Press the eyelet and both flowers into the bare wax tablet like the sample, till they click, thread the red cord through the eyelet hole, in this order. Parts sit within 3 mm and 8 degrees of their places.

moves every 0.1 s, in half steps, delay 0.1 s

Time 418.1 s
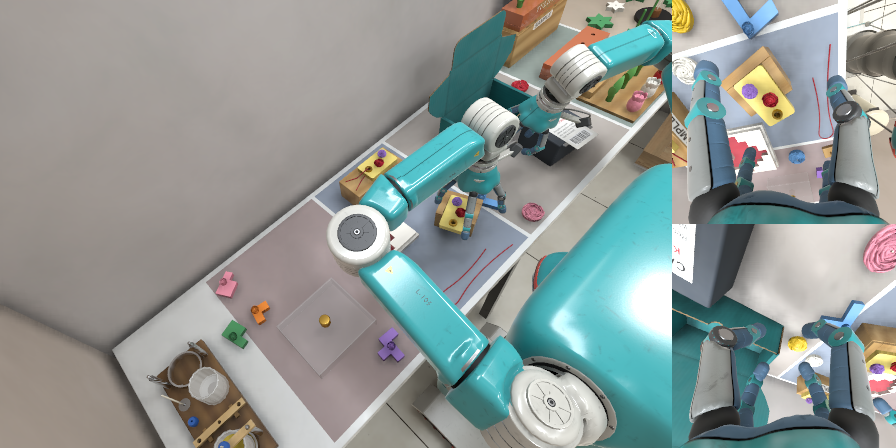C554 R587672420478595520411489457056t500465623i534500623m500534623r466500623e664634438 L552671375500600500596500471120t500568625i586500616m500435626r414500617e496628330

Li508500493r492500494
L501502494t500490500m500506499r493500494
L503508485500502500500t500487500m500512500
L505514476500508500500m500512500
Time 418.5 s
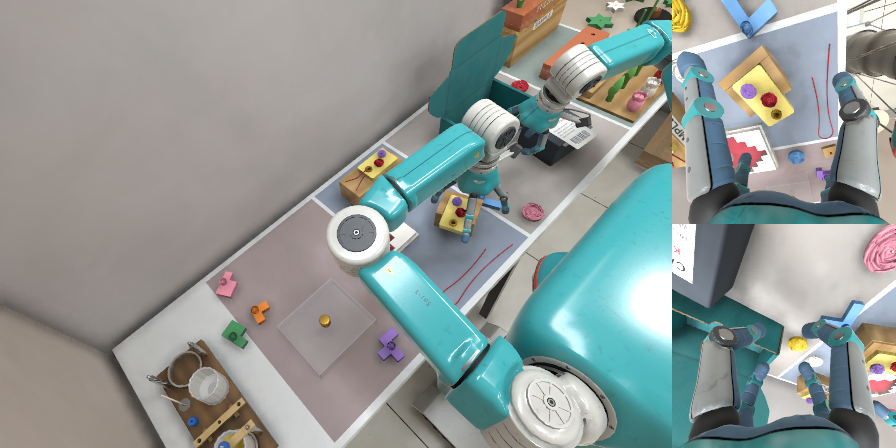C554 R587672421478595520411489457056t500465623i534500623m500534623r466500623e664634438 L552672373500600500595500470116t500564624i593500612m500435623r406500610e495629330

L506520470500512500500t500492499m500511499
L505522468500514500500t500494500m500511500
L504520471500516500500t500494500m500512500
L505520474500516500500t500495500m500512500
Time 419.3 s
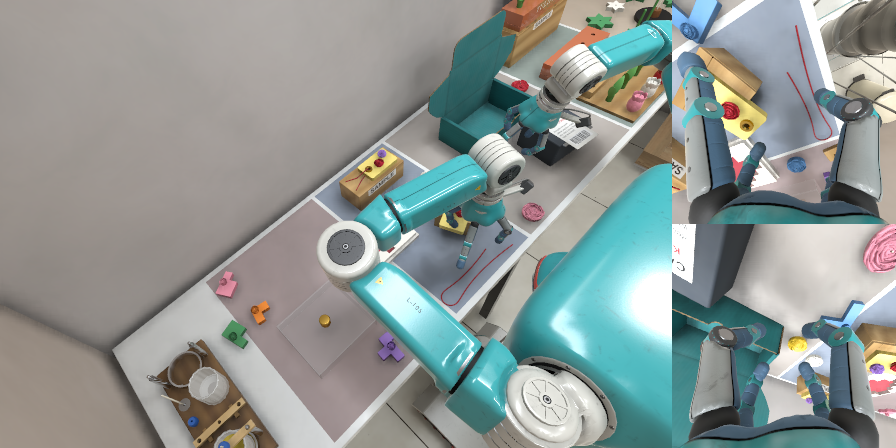C554 R587672420478595520411489457056t500465623i534500623m500534623r466500623e664634438 L554681363500600500587500450073t500549623i592500612m500462619r406500610e491634327

L504516479500514500500t500492496m500511493
L505516476500516500500t500491493m500510497
L505516476500516500500t500489491m500509499
L505518474500516500500t500488491m500513499
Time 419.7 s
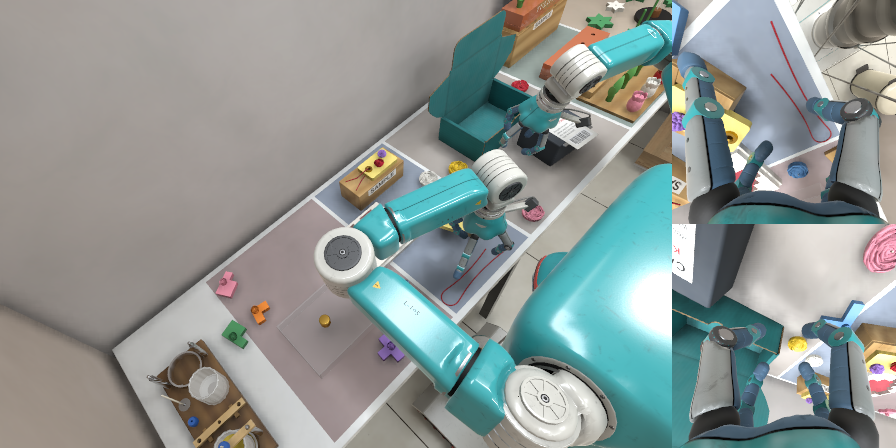C554 R587672420478595520411489457056t500465623i534500623m500534623r466500623e664634438 L555686357500600500579500439046t500536617i592500612m500476611r405500610e489638326

L504520472500516500500t500490494m500512500
L506520470500514500500t500493497m500505500
L506520470500512500500t500494499m500505500
L506518472500510500500t500495500
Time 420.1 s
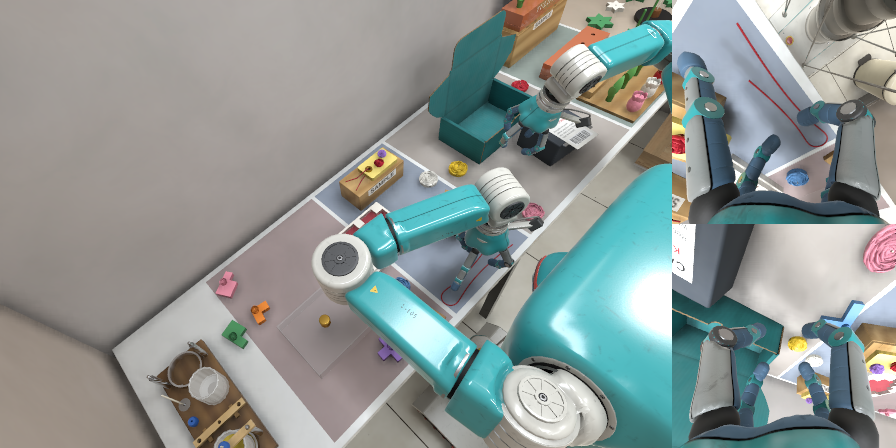C554 R587672420478595520411489457056t500465623i534500623m500534623r466500623e664634438 L556690352500600500573500432027t500526611i592500612m500485612r405500610e488640325

L505512476t500494500
L503506485t500491500m500501499
Lt500497499i503500497m500504498r499500499
Lt500498500i504500497m500501500
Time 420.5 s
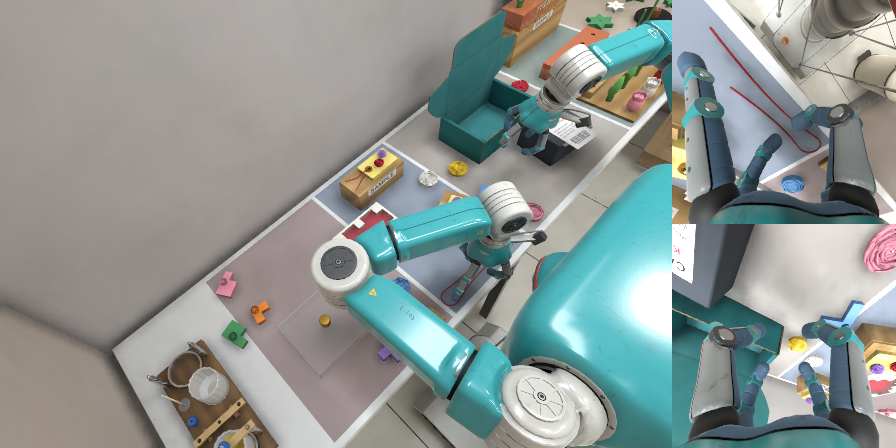C554 R587672420478595520411489457056t500465623i534500623m500534623r466500623e664634438 L556693348500600500571500429016t500518611i592500612m500488611r405500610e488643324

Lt500496500
Lm500499501r498500498
L500504500t500497500m500499500
L498514498500502502500t500499499i501500499m500503498r499500499
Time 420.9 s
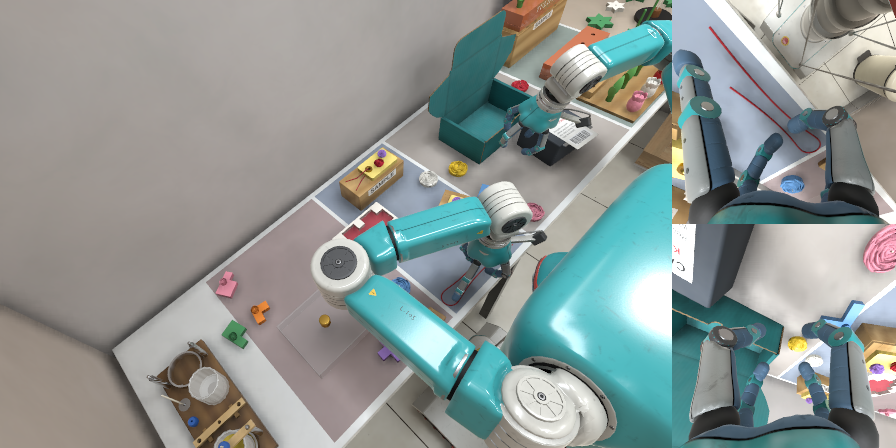C554 R587672420478595520411489457056t500465623i534500623m500534623r466500623e664634438 L556694348500600500571500429011t500514611i595500610m500489611r406500610e488643324

L497526497t500499500i502500498m500499500r497500497
L497532497500502500500
L498532498
L500530498500502500500i503500497
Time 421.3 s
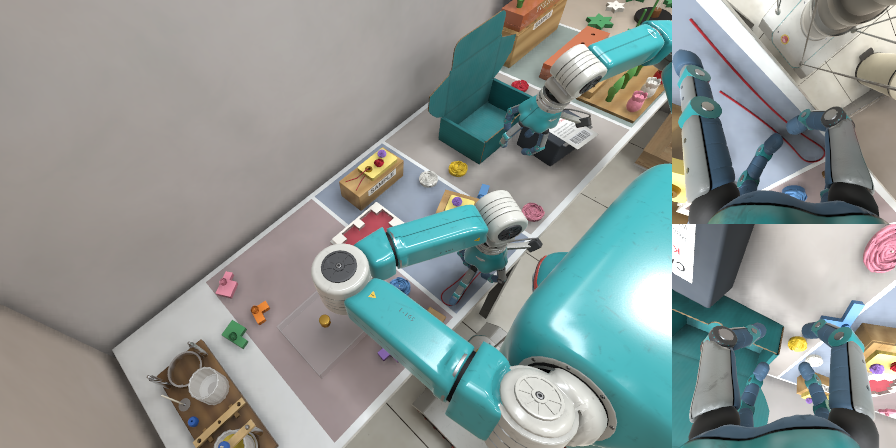C554 R587672420478595520411489457056t500465623i534500623m500534623r466500623e664634438 L555699348500600500570500428011t500513611i594500610m500488611r406500611e487646323

L502524500
L502516500
L500508500
hold
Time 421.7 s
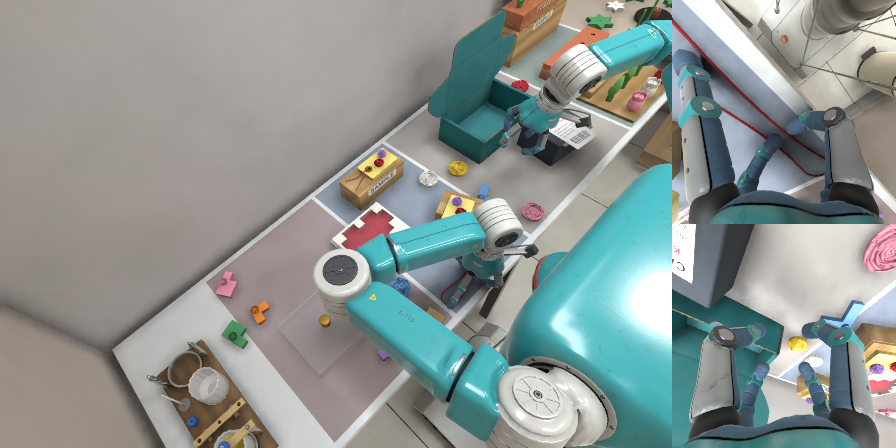C554 R587672420478595520411489457056t500465623i534500623m500534623r466500623e664634438 L555705348500600500569500428011t500513611i594500610m500488611r406500611e487650323

hold
Lr496500496
hold
L502498498r495500495
L502500498r497500497
L502502498
Lr498500498
hold
Lt500500501
Lr498500498
Lt500496501i502500498m500504501r499500499
hold
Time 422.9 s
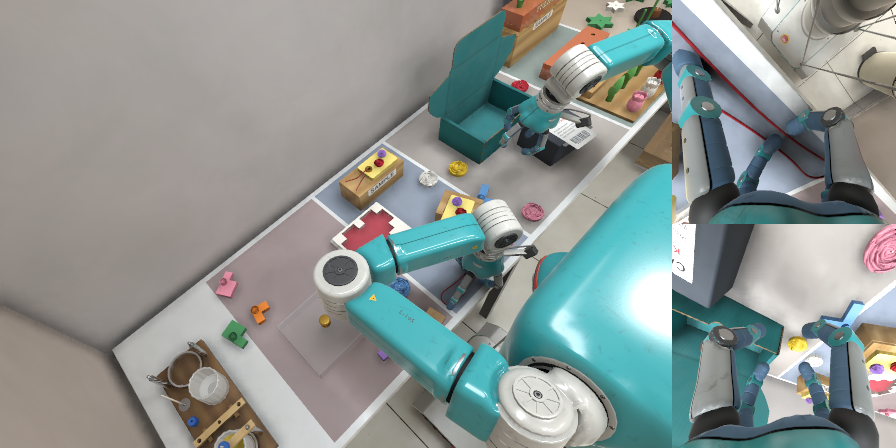C554 R587672420478595520411489457056t500465623i534500623m500534623r466500623e664634438 L555705347500600500569500428010t500511611i594500610m500488611r405500610e487650323

L500500500t500496500m500505500
Lt500495500m500505500
Lt500495500m500505500
Lm500504500
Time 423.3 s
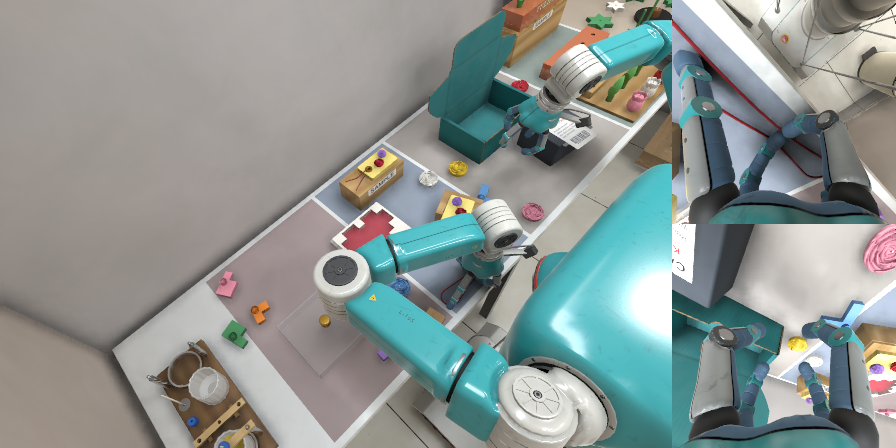C554 R587672420478595520411489457056t500465623i534500623m500534623r466500623e664634438 L555705348500600500569500428000t500505611i594500611m500494611r405500610e487650323

Lt500496501m500505502
L502500498t500495500m500506502
Lt500499499m500502499
L502502498t500495496i501500499m500507495r499500499
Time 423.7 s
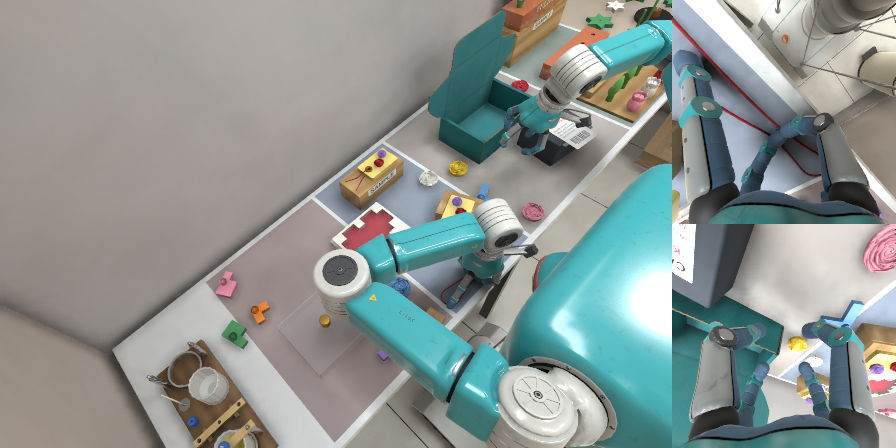C554 R587672420478595520411489457056t500465623i534500623m500534623r466500623e664634438 L555704348500600500569500428000t500504613i594500611m500495613r405500610e487650323

L502502498t500493495i498500501m500509493r502500502
Li496500503r504500504
Li496500503r505500504
Li497500502m500509494r505500504
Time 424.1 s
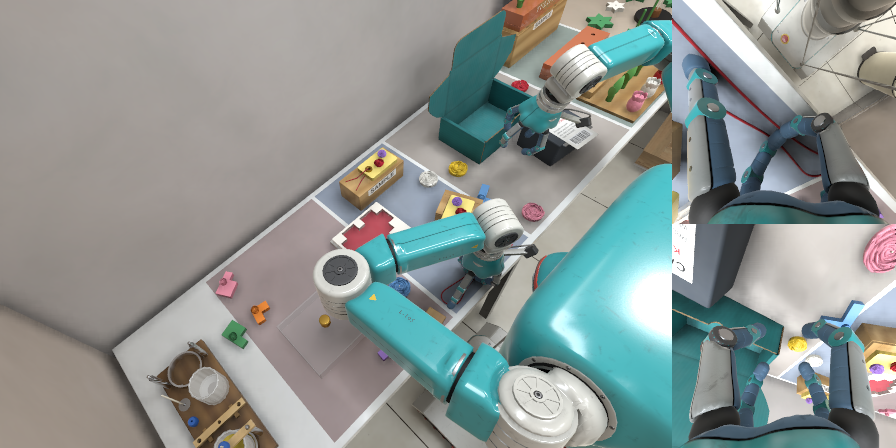C554 R587672420478595520411489457056t500465623i534500623m500534623r466500623e664634438 L555704348500600500569500428000t500504613i589500615m500494613r409500613e487650323

L500500498r505500503
Lr504500503
Li498500501
Lr506500504
Lr505500504
hold
L500500498
L500498498r503500502
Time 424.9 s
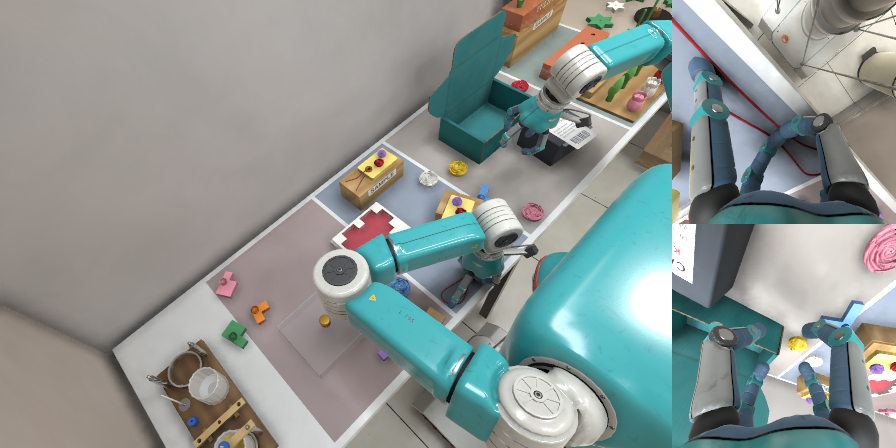C554 R587672420478595520411489457056t500465623i534500623m500534623r466500623e664634438 L555704348500600500569500428000t500504613i588500616m500494613r410500614e487650323

L500494498
L502486500
L502478500500498500500
L502468500502496500500
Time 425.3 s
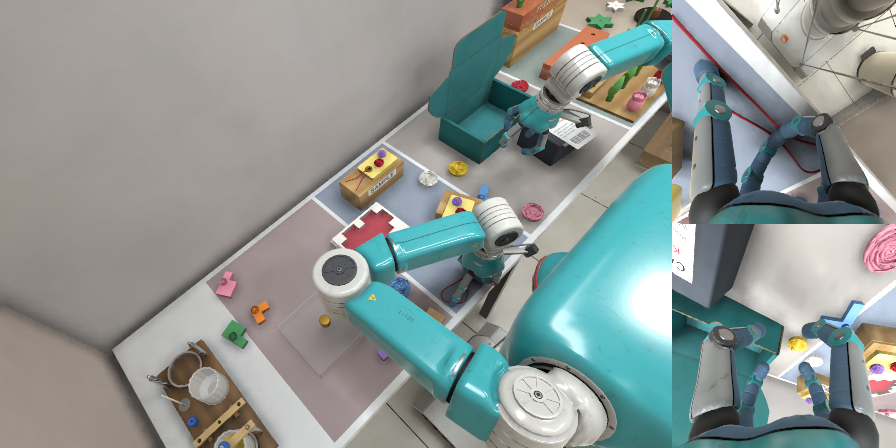C554 R587672420478595520411489457056t500465623i534500623m500534623r466500623e664634438 L555703347500600500569500428000t500504613i584500618m500494613r415500617e487649323

L500456500504496499500
L498442502506492501500
L497430505506488501500
L497420507510484500500
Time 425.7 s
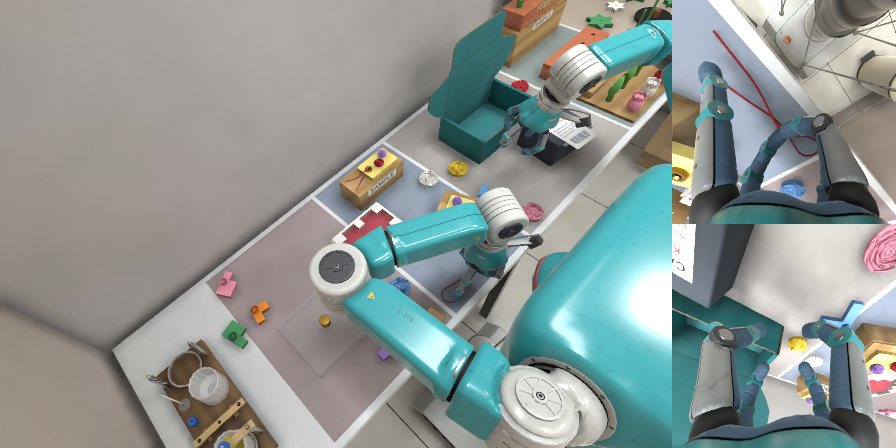C554 R587672420478595520411489457056t500465623i534500623m500534623r466500623e664634438 L555692348500600504573503432000t500504613i583500619m500494613r416500618e486641323

L494414511514478499500
L491412516516476497500
L489414525516474497500
L484418532516472497500
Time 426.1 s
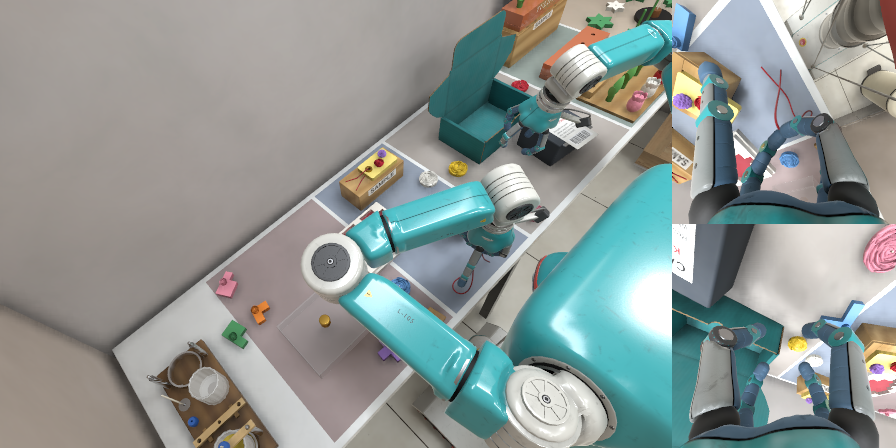C554 R587672420478595520411489457056t500465623i534500623m500534623r466500623e664634438 L553674352500599514583508445000t500504613i583500619m500494613r416500618e485629320

L482426539517474494500
L480438541515476495500
L479452543513480495500
L481464543511484496500
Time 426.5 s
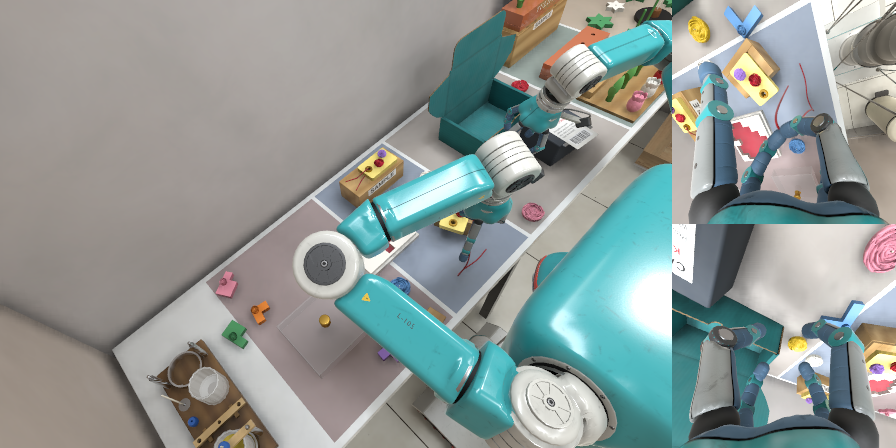C554 R587672420478595520411489457056t500465623i534500623m500534623r466500623e664634438 L549659361500597525593510464000t500504613i583500619m500494613r416500618e485622317

L483476536507488496500
L488484529506492499500
L492492520504496499500
L494498511502498500500
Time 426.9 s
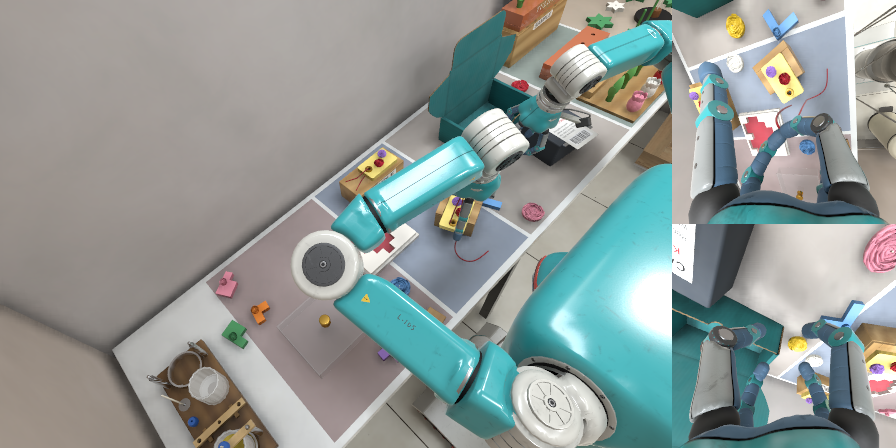C554 R587672421478595520411489457056t500465623i534500623m500534623r466500623e664634438 L545654369500595531596509472000t500504613i583500619m500494613r416500618e485621317

L497500507
hold
L502498500
hold
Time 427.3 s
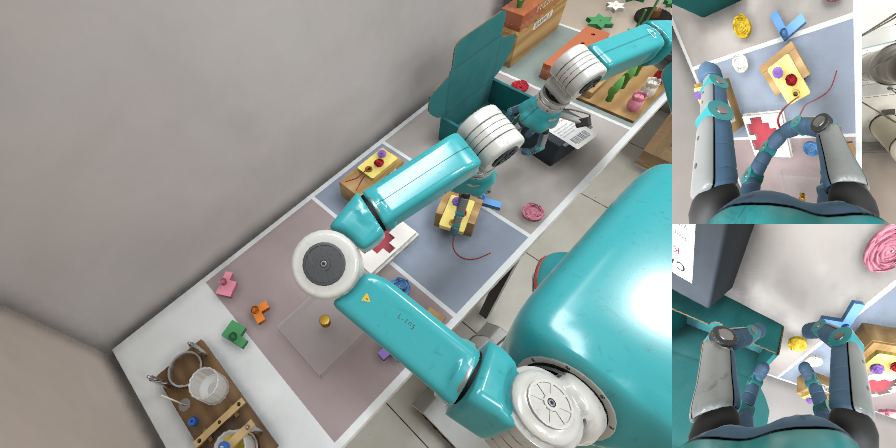C554 R587672421478595520411489457056t500465623i534500623m500534623r466500623e664634438 L545655370500595531596509473000t500504613i583500619m500494613r416500618e485622317

hold
hold
hold
hold
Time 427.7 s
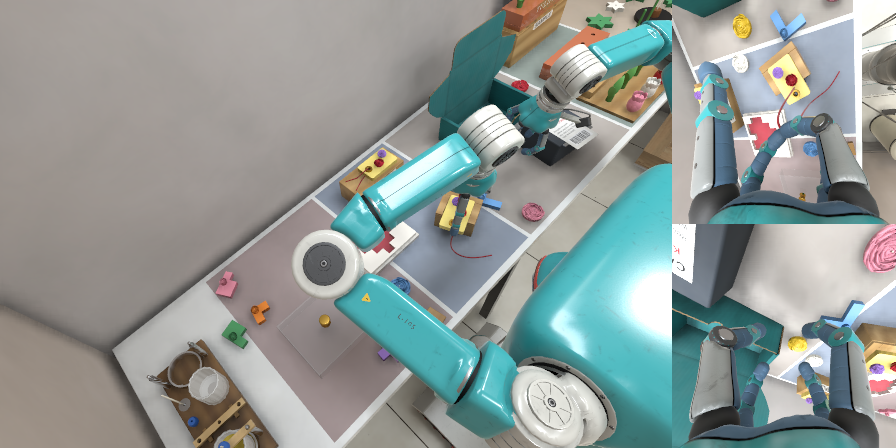C554 R587672421478595520411489457056t500465623i534500623m500534623r466500623e664634438 L545655370500595531596509472000t500504613i583500619m500494613r416500618e485622317

hold
hold
hold
hold
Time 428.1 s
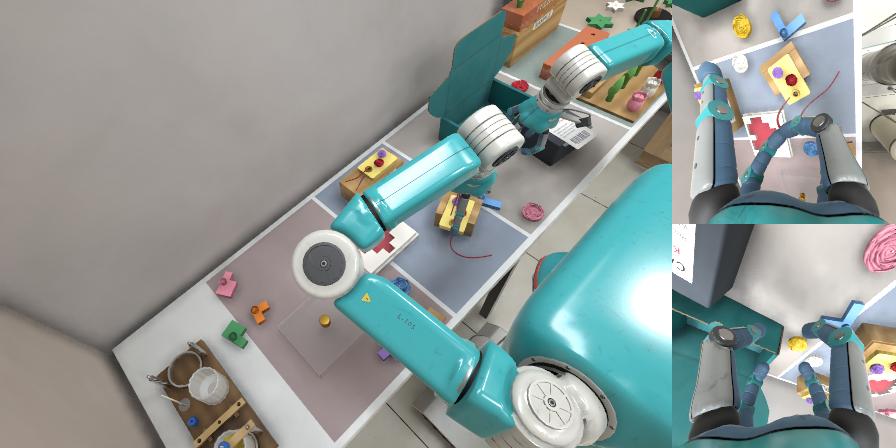C554 R587672420478595520411489457056t500465623i534500623m500534623r466500623e664634438 L545655370500595531596509472000t500504613i583500619m500494613r416500618e485622317

hold
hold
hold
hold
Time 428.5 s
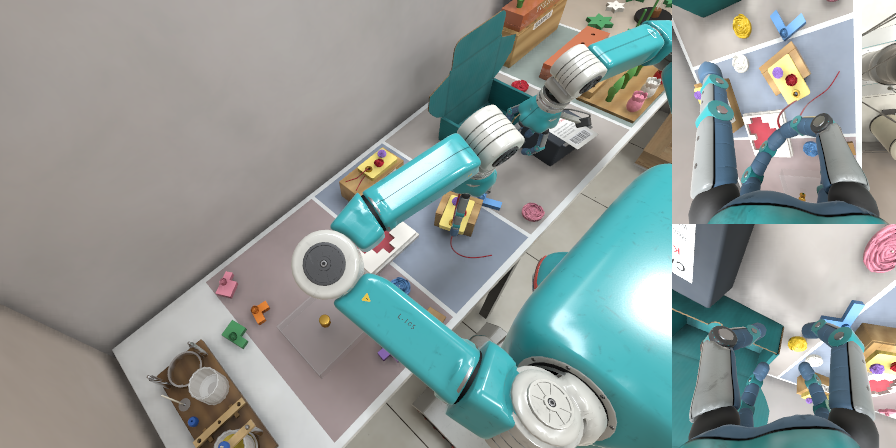C554 R587672420478595520411489457056t500465623i534500623m500534623r466500623e664634438 L545655370500595531596509472000t500504613i583500619m500494613r415500618e485622317

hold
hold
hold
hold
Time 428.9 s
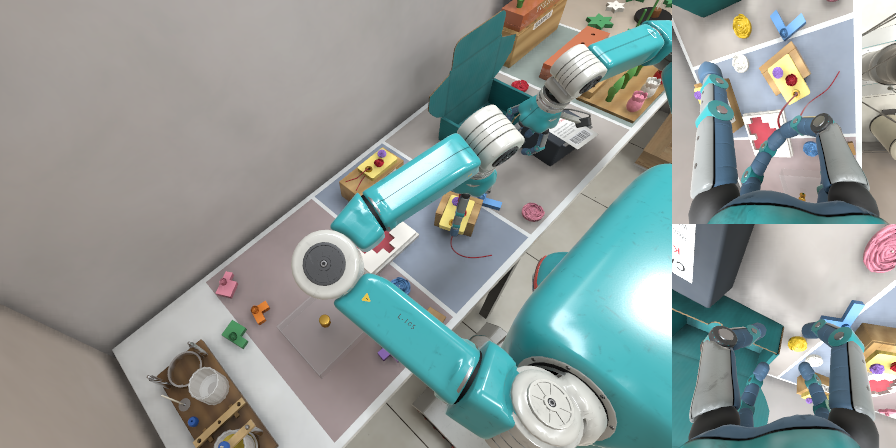C554 R587672420478595520411489457056t500465623i534500623m500534623r466500623e664634438 L545655370500595531596509472000t500504613i583500619m500494613r415500618e485622317

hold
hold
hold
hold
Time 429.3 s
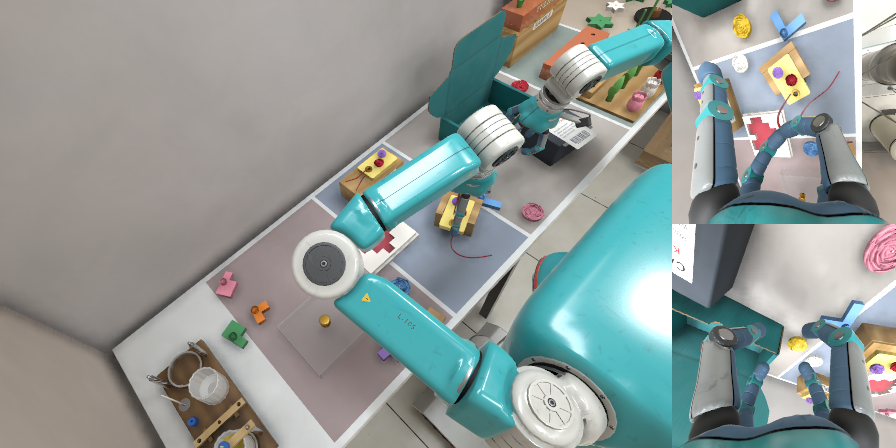C554 R587672420478595520411489457056t500465623i534500623m500534623r466500623e664634438 L545655370500595531596509472000t500504613i583500619m500494613r415500618e485622317

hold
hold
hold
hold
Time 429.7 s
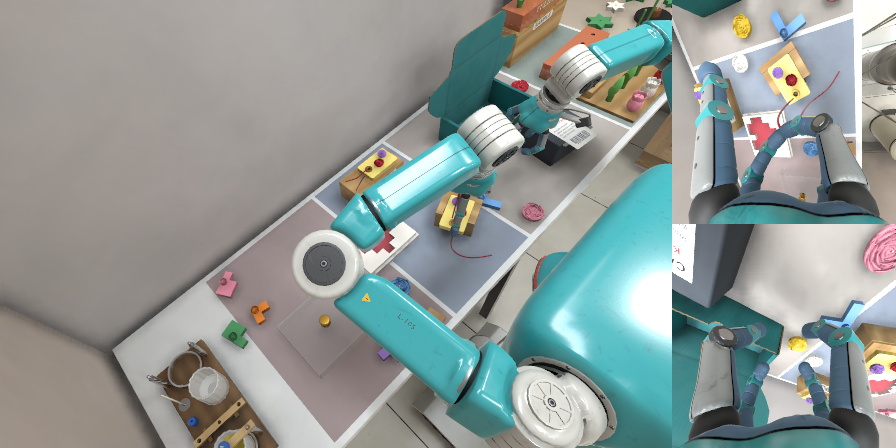C554 R587672420478595520411489457056t500465623i534500623m500534623r466500623e664634438 L545655370500595531596509472000t500504613i583500619m500494613r415500618e485622317

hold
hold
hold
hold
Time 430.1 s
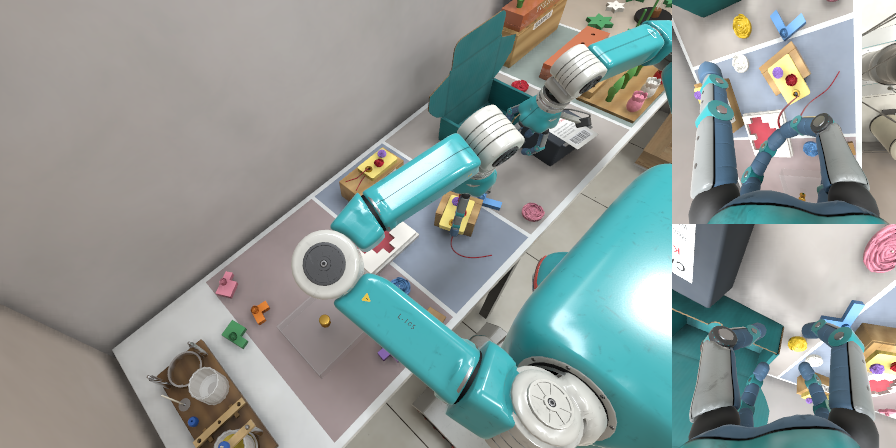C554 R587672420478595520411489457056t500465623i534500623m500534623r466500623e664634438 L545655370500595531596509472000t500504613i583500619m500494613r415500617e485622317

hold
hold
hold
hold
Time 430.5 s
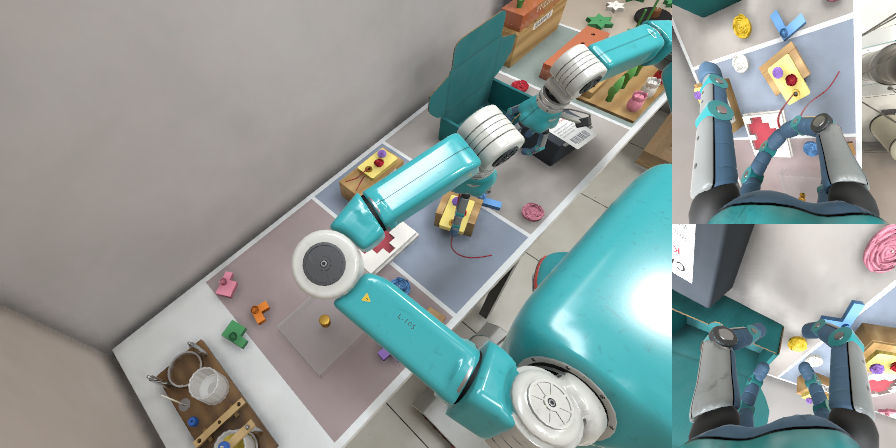C554 R587672420478595520411489457056t500465623i534500623m500534623r466500623e664634438 L545655370500595531596509472000t500504613i583500619m500494613r415500617e485622317

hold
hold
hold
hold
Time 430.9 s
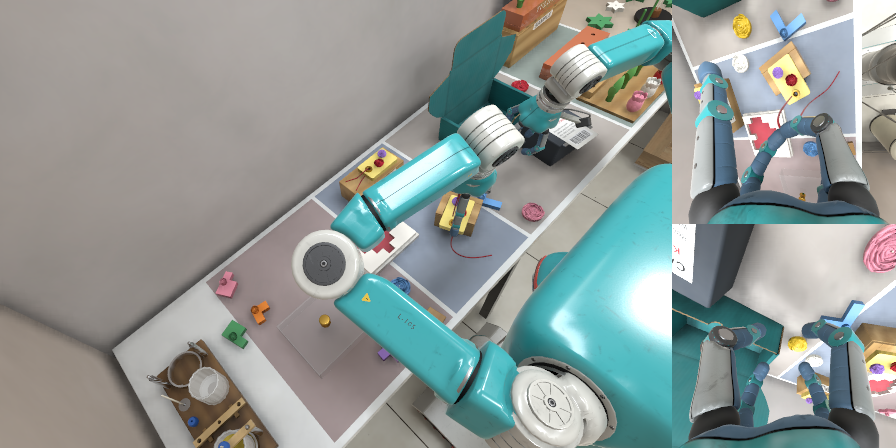C554 R587672420478595520411489457056t500465623i534500623m500534623r466500623e664634438 L545655370500595531596509472000t500504613i583500619m500494613r415500617e485622317

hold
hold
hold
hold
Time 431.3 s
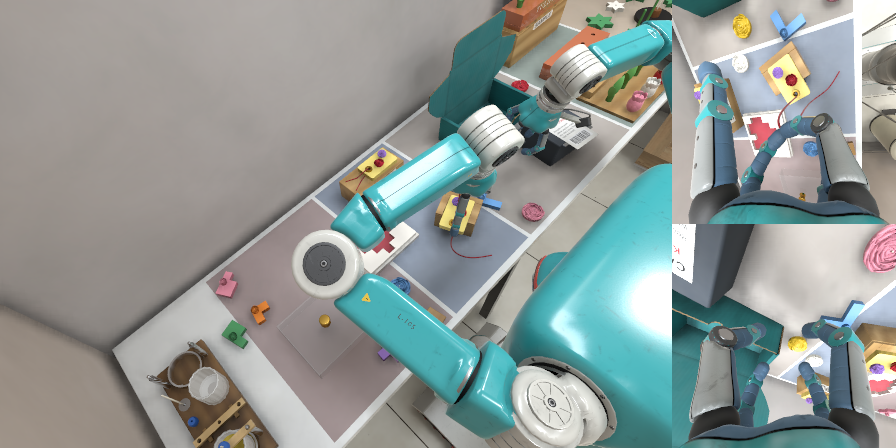C554 R587672420478595520411489457056t500465623i534500623m500534623r466500623e664634438 L545655370500595531596509472000t500504613i583500619m500494613r415500617e485622317

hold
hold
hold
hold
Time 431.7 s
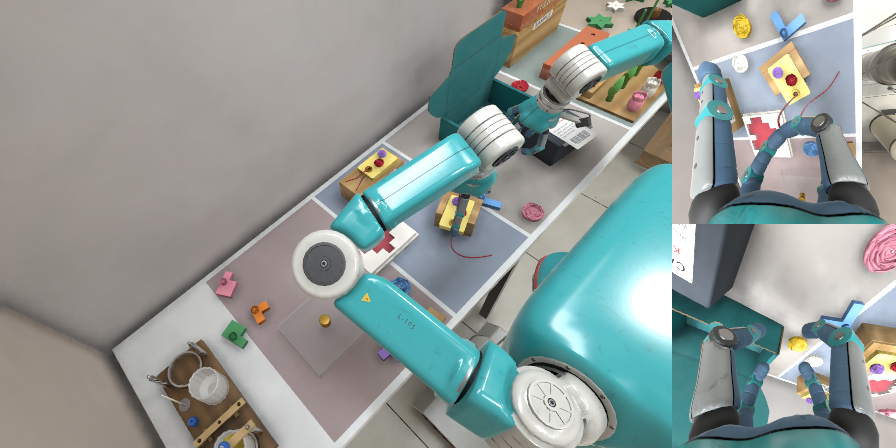C554 R587672420478595520411489457056t500465623i534500623m500534623r466500623e664634438 L545655370500595531596509472000t500504613i583500619m500494613r415500617e485622317

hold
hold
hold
L500500500
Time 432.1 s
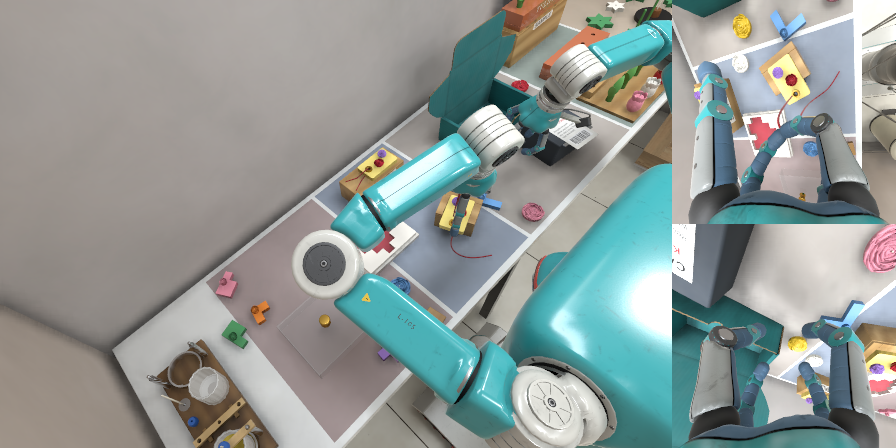C554 R587672420478595520411489457056t500465623i534500623m500534623r466500623e664634438 L545655370500595531596509472000t500504613i583500619m500494613r415500617e485622317

L500502500
L500504500
L502504500
L502504502
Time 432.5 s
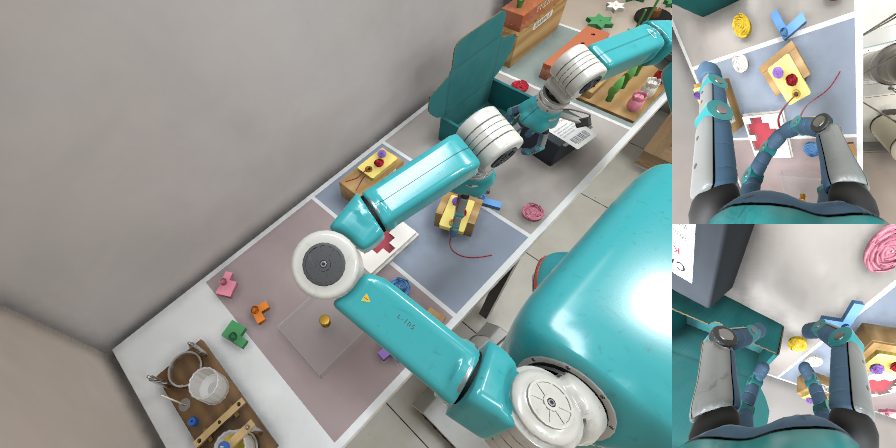C554 R587672420478595520411489457056t500465623i534500623m500534623r466500623e664634438 L544656371500595531596509473000t500504613i583500619m500494613r415500617e485623317

L502504502
L500502500
hold
hold
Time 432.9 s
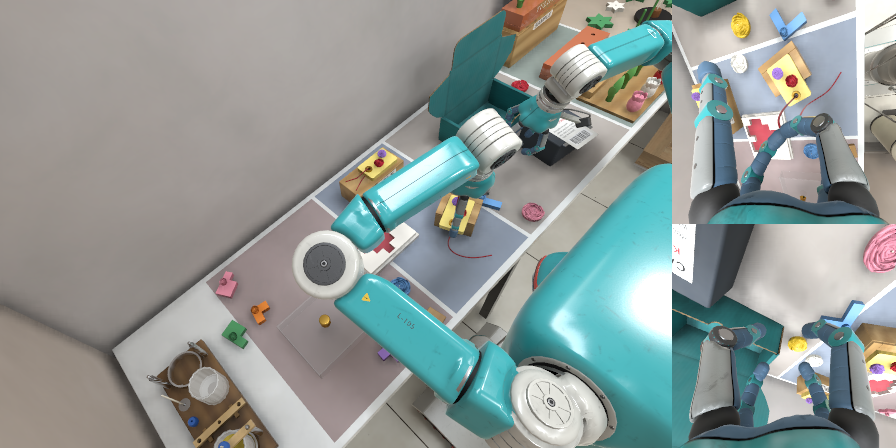C554 R587672421478595520411489457056t500465623i534500623m500534623r466500623e664634438 L545657371500595531596509472000t500504613i583500619m500494613r415500617e485623317

hold
hold
hold
hold
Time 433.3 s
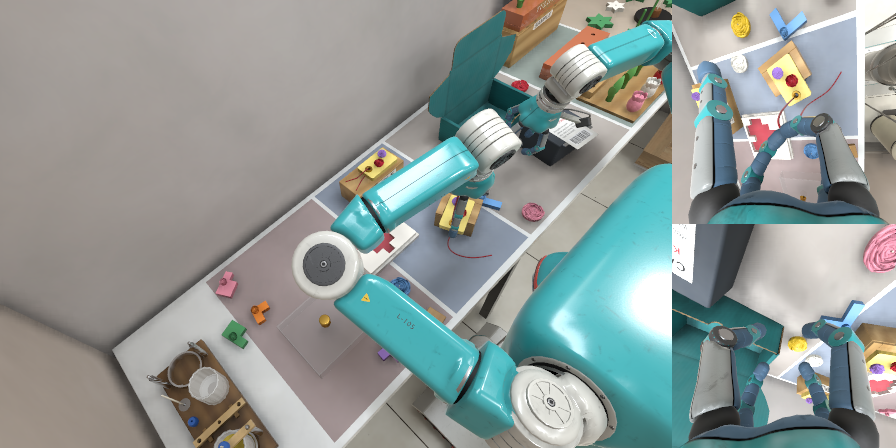C554 R587672420478595520411489457056t500465623i534500623m500534623r466500623e664634438 L545657371500595531596509472000t500504613i583500619m500494613r415500617e485623317

hold
hold
hold
hold
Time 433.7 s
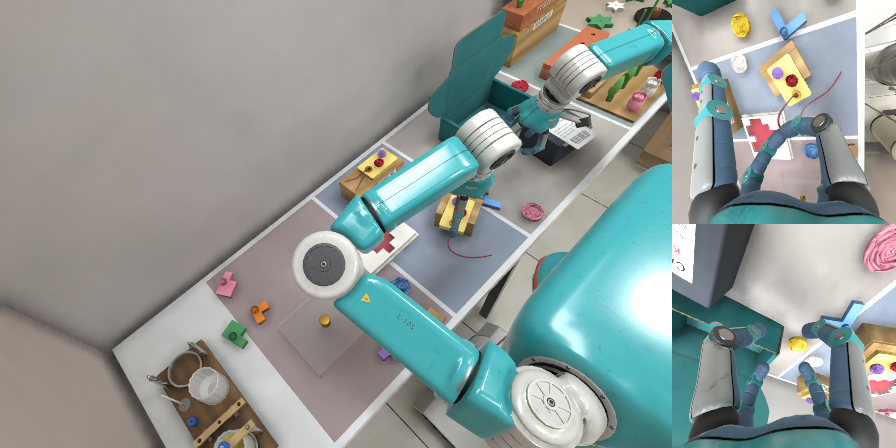C554 R587672420478595520411489457056t500465623i534500623m500534623r466500623e664634438 L544657371500595531596509472000t500504613i583500619m500494613r415500617e485623317

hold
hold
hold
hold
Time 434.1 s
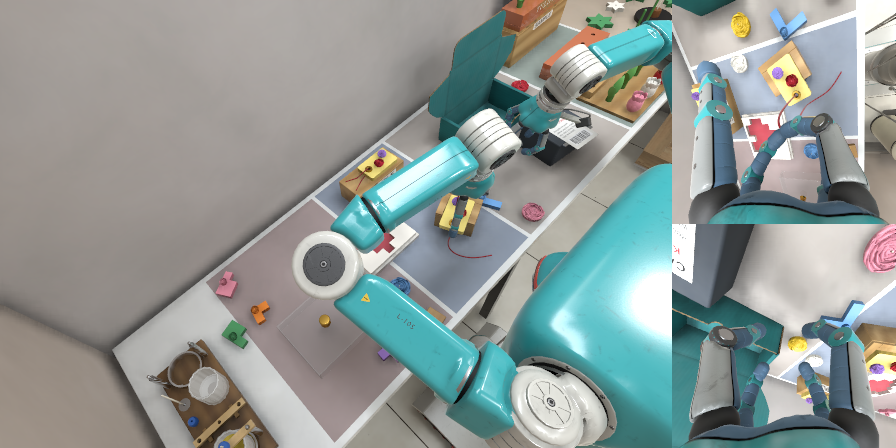C554 R587672420478595520411489457056t500465623i534500623m500534623r466500623e664634438 L544657371500595531596509472000t500504613i584500618m500494613r415500617e485623317

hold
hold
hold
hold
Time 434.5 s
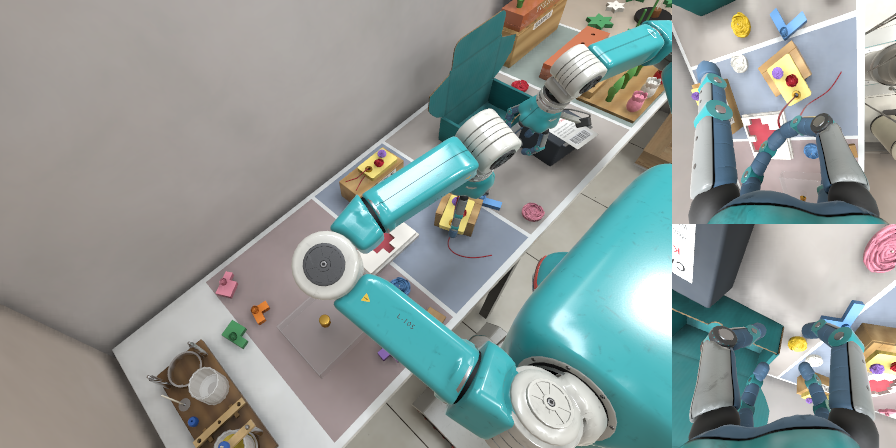C554 R587672420478595520411489457056t500465623i534500623m500534623r466500623e664634438 L544657371500595531596509472000t500504613i584500618m500494613r415500617e485623317

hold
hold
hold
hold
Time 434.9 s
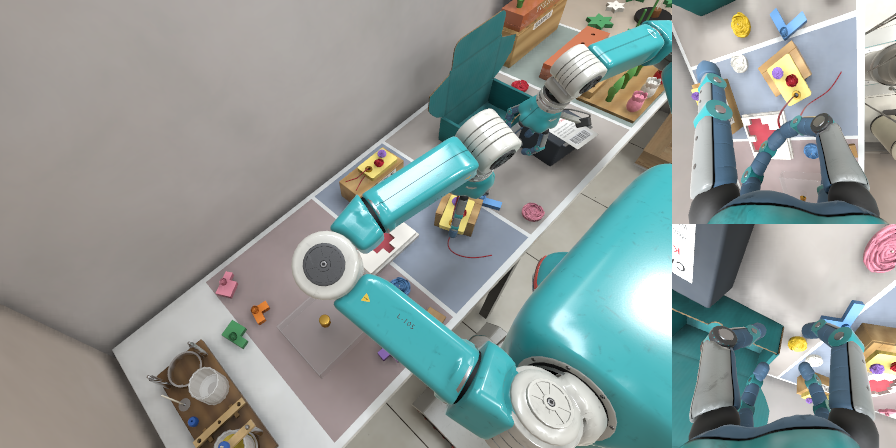C554 R587672420478595520411489457056t500465623i534500623m500534623r466500623e664634438 L544657371500595531596509472000t500504613i584500618m500494613r415500617e485623317

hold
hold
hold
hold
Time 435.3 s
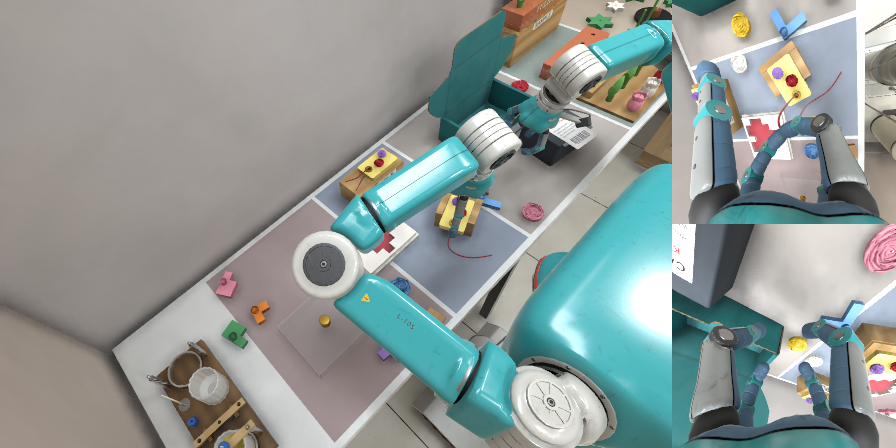C554 R587672420478595520411489457056t500465623i534500623m500534623r466500623e664634438 L544657371500595531596509472000t500504613i584500618m500494613r415500617e485623317

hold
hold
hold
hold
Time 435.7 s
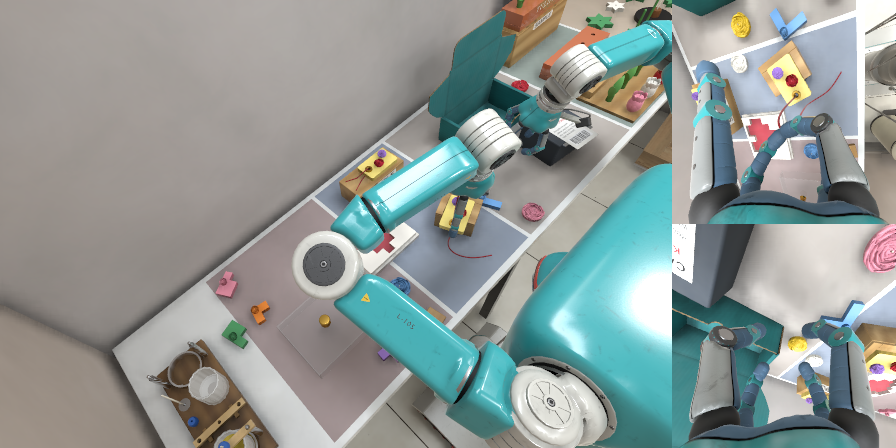C554 R587672420478595520411489457056t500465623i534500623m500534623r466500623e664634438 L544657371500595531596509472000t500504613i584500618m500494613r415500617e485623317

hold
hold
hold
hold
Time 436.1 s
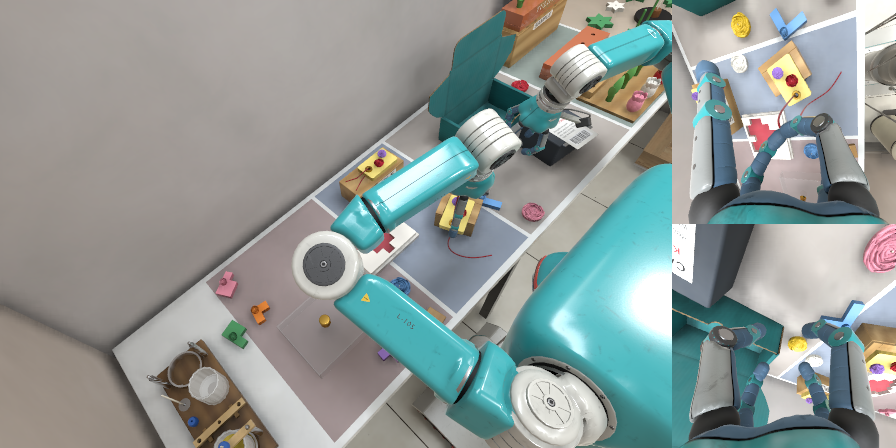C554 R587672420478595520411489457056t500465623i534500623m500534623r466500623e664634438 L544657371500595531596509472000t500504613i584500618m500494613r415500617e485623317

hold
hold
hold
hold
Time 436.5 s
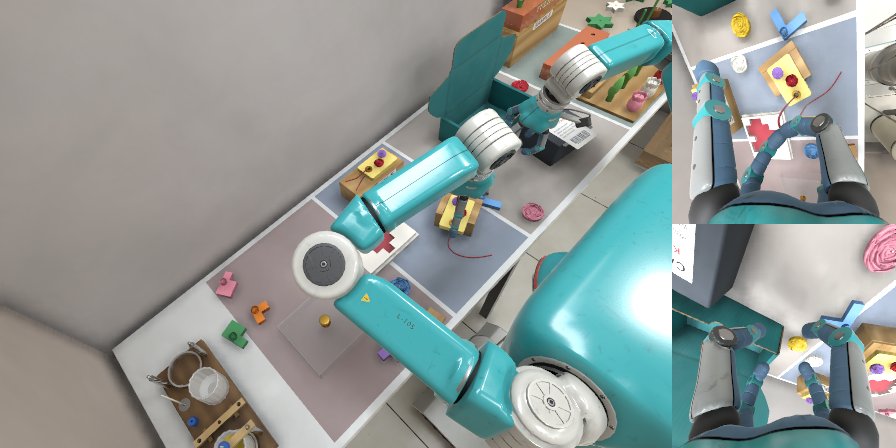C554 R587672420478595520411489457056t500465623i534500623m500534623r466500623e664634438 L544657371500595531596509472000t500504613i584500618m500494613r415500617e485623317

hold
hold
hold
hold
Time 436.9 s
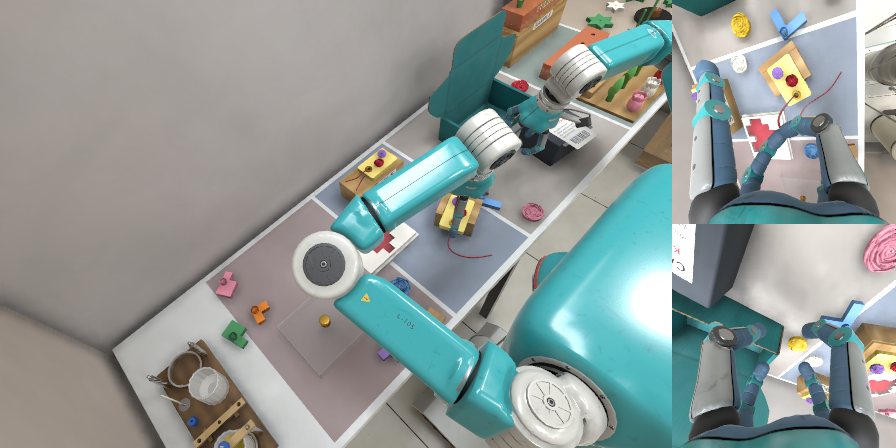C554 R587672420478595520411489457056t500465623i534500623m500534623r466500623e664634438 L544657371500595531596509472000t500504613i585500618m500494613r415500617e485623317

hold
L502504498
L502512498
L502516498
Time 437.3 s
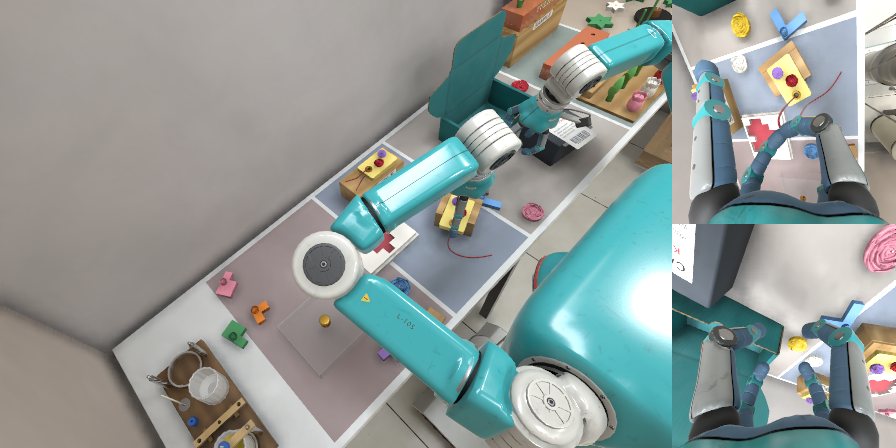C554 R587672420478595520411489457056t500465623i534500623m500534623r466500623e664634438 L545658371500595531596509472000t500504613i585500618m500494613r415500617e484624317

L502518498
L502518498
L502514498
hold
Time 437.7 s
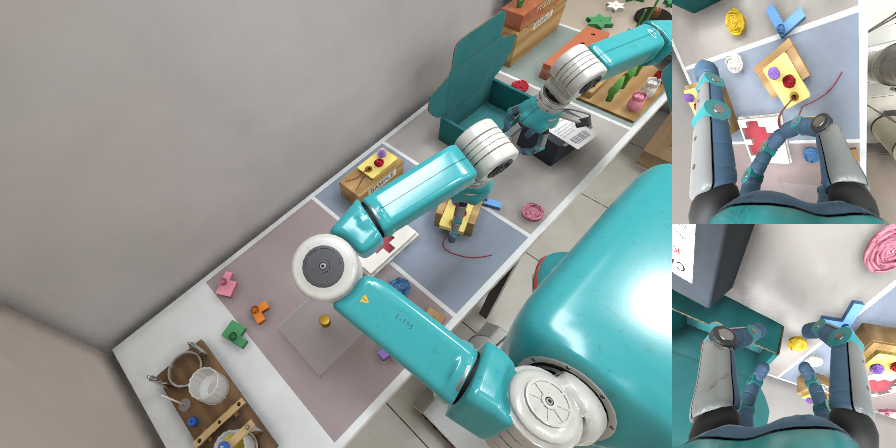C554 R587672420478595520411489457056t500465623i534500623m500534623r466500623e664634438 L545662371500595531596509472000t500504613i585500618m500494613r415500617e484626317

hold
hold
L500498500
hold
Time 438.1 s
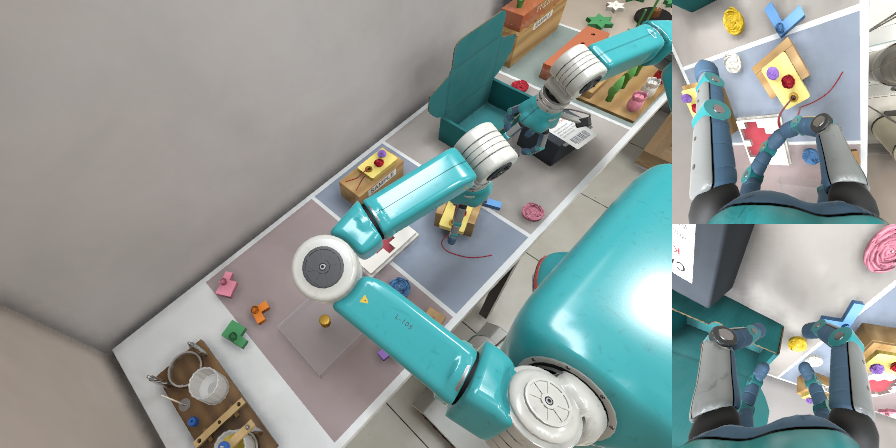C554 R587672420478595520411489457056t500465623i534500623m500534623r466500623e664634438 L545663371500595531596509472000t500504613i585500618m500494613r415500617e484627317

hold
hold
L502512498
L502526498
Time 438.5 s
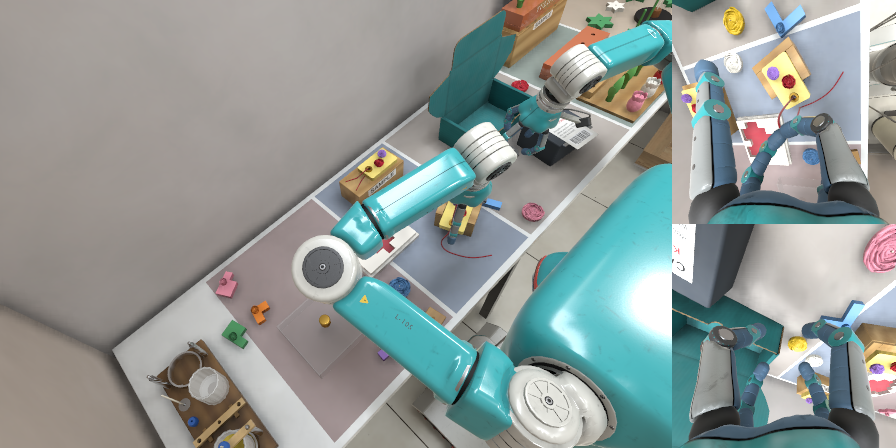C554 R587672420478595520411489457056t500465623i534500623m500534623r466500623e664634438 L545663371500595531596509472000t500504613i585500618m500494613r415500617e484627317

L502536498
L502540500
L500544500
L500544500
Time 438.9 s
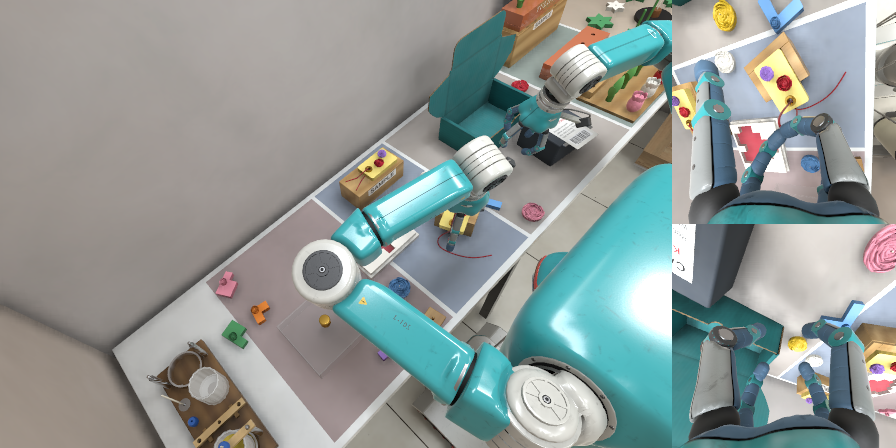C554 R587672420478595520411489457056t500465623i534500623m500534623r466500623e664634438 L545671371500595531596509472000t500504613i585500618m500494613r415500617e483631318

L502544498
L502540498
L502532500
L502522500
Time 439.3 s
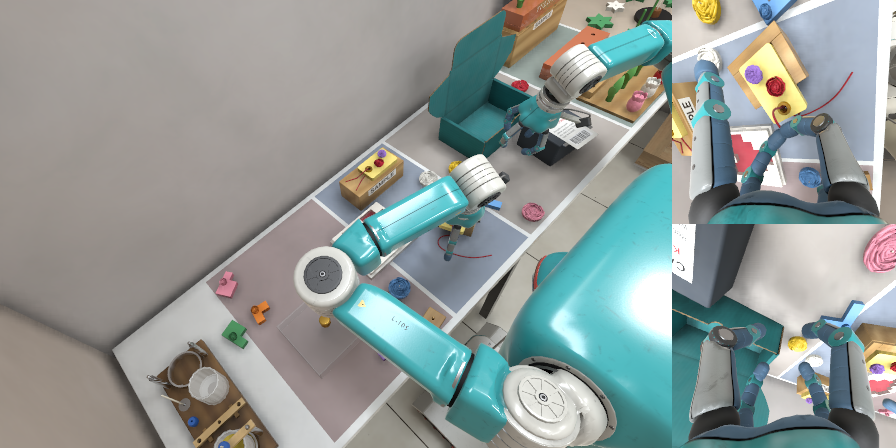C554 R587672420478595520411489457056t500465623i534500623m500534623r466500623e664634438 L545682371500595531596509472000t500504613i585500618m500494613r415500617e482638318

L502510498
hold
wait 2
Lt500497496i503500498m500506495r497500498
L500494500t500509499i507500495m500493498r493500495
